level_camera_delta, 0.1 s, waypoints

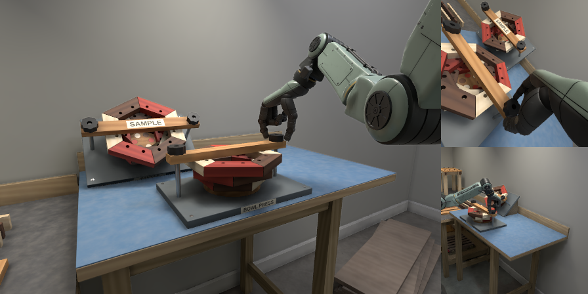R 171 127 745, 1 100 0, -76 0 64, 32, tips 20 21 148, 20 92 150, 7 53 89, -14 49 79. Base. Camera 281, 0 22 98, 100 1 0

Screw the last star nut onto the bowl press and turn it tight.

R500500500499459501501t500500500i500500500m500500500r500500500 B500500500
